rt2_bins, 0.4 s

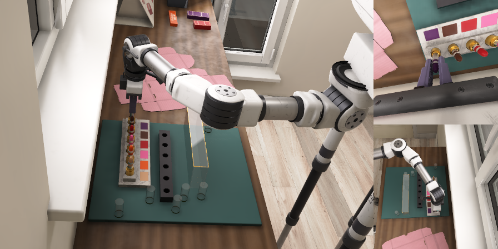R 800 -216 903, 1 0 -100, -1 100 0, 13. Base. Camera 803 848 1723, -14 -76 -63, -99 7 13

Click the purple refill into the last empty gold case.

0 128 128 113 128 128 128 255 128 128 128
